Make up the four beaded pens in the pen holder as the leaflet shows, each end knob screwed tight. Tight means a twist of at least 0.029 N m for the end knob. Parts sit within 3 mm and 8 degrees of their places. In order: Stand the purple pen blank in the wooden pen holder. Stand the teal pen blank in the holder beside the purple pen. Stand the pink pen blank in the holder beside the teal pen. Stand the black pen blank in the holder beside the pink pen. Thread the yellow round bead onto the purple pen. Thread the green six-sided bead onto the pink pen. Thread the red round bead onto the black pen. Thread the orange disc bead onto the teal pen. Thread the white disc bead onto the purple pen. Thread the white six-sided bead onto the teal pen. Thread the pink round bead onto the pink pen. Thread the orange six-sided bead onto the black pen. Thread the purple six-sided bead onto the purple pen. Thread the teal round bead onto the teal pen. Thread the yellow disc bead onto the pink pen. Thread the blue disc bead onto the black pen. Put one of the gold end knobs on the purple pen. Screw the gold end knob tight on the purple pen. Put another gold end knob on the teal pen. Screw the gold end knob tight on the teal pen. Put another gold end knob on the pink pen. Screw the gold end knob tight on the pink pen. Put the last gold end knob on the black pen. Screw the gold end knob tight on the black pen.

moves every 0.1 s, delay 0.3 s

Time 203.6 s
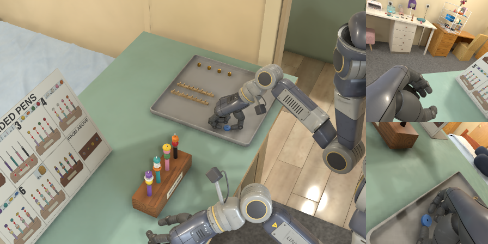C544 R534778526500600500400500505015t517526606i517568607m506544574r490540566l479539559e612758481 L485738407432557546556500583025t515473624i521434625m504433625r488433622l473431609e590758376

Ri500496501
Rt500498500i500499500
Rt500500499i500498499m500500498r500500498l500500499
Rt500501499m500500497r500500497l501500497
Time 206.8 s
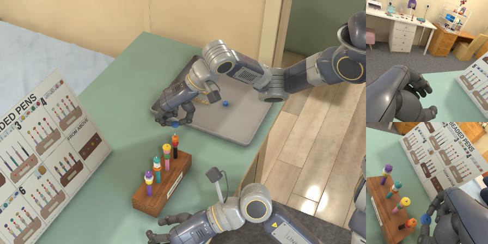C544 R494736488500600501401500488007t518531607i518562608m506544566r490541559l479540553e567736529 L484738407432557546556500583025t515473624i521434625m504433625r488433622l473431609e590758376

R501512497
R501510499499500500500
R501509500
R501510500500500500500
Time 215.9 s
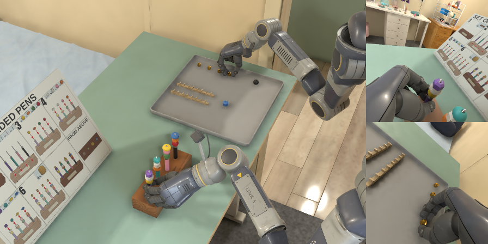C544 R541773592500600500411500546013t515533624i524561626m506560625r490540566l478539560e611751527 L477757452432557546556500583005t515463624i521444625m504442626r488448622l473447609e558749383

Rt501505498i499498498m500498498r500500499l500500499
R501499499t501506498r500500497l501500497
R500491499t500508498i499497499m500497499
R499481497501499500500r500500497
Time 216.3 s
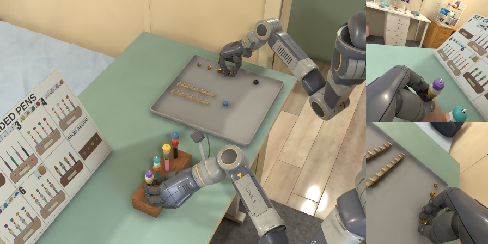C544 R541773592500600500411500546007t515534625i524556626m506556626r490540566l478539560e611751527 L477757452432557546556500583005t515463624i521444625m504442626r488448622l473447609e558749383

R495477488501495500500r500500497l500501498
R491478477500490500500t500506499i500495499m500496499r500501498
R486481467499485500500
R483483461500483500500
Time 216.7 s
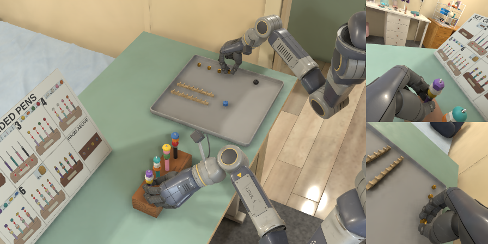C544 R541769592500600500411500546006t515536624i524557626m506556626r490540563l479539557e611750529 L477757452432557546556500583005t515463624i521444625m504442626r488448622l473447609e558749383

R482483458500482500500i499497499r499501499l500500499
R482483457499481500500e495495507
R482483458499481500500e493494510
R482483459500482500500e490494510
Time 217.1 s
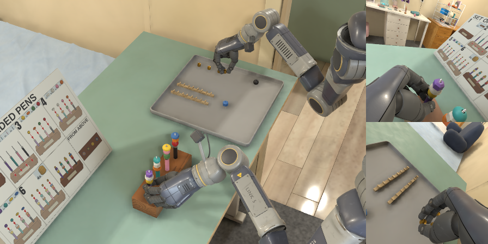C544 R535760579500600501404500527005t515535625i524555626m506556626r490541561l479540555e609749530 L477757452432557546556500583005t515463624i521444625m504442626r488448622l473447609e558749383

R482484458500482501500e488493510
R482483458499482501500
R482484458499482500500
R482484458500482500500
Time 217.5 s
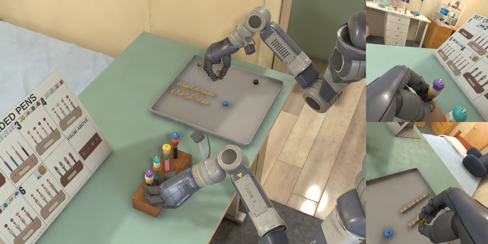C544 R526753561500600501400500500005t515535625i524555626m506556626r490541560l478540555e606747533 L477757452432557546556500583005t515463624i521444625m504442626r488448622l473447609e558749383

R482484458500482500500
R482483458499482500500
R482483458499482500500
R482483458500482501500
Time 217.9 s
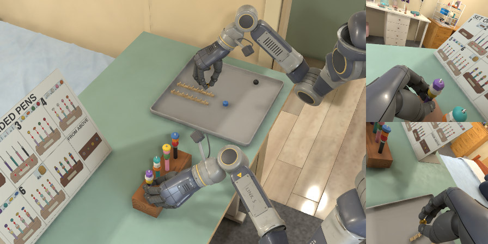C544 R518745543500600501404500472005t515535625i524555626m506556626r490541560l478540555e599744537 L477757452432557546556500583005t515463624i521444625m504442626r488448622l473447609e558749383

R482484458500482501500e470481508
R482485458499482500500
R482488458499482500500
R482490458500481501500
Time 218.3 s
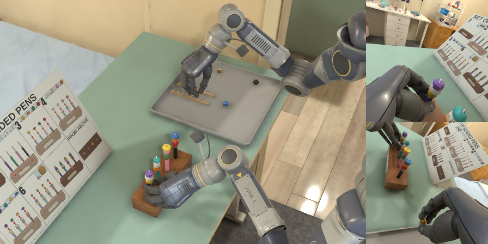C544 R510739527500600500413500450005t515535625i524555626m506556626r490541560l478540555e587738541 L477757452432557546556500583005t515463624i521444625m504442626r488448622l473447609e558749383

R482493457500482501500
R481496456500482500500
R481499456500482500500
R481501456499482501500
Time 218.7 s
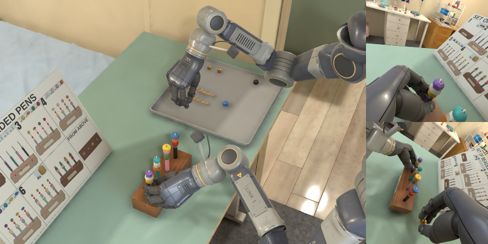C544 R502733509500600500431500428005t515535625i524555626m506556626r490541560l478540555e573730541 L477757452432557546556500583005t515463624i521444625m504442626r488448622l473447609e558749383

R481502456499482501500e470482481
R481501455500482500500t502507498
R481501456500482500500 Lm501509496l499499500
R481501456500482501500
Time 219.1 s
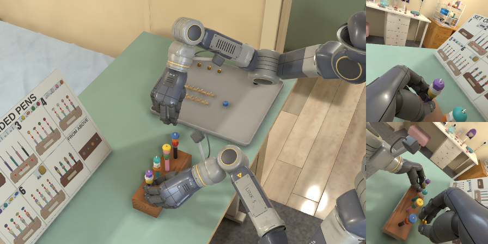C544 R493731490500600500453501412005t515535625i524555626m506556626r490541560l478540555e559724535 L477757452432557546556500583005t515463624i521444625m504442626r488448622l473447609e558749383

R482501456500482501500
R483501458499483501500
R487501468499487501500 Lt501490497i499507497m500507497
R492500478500492501500
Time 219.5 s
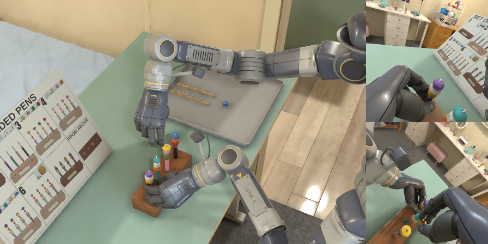C544 R484732471501600500479500402005t516536625i524556626m506555626r490541560l478540555e546715523 L477757452432557546556500583005t515463624i521444625m504442626r488448622l473447609e558749383

R496500489500496501500t499506498m500498499
Lt501489496
hold
hold
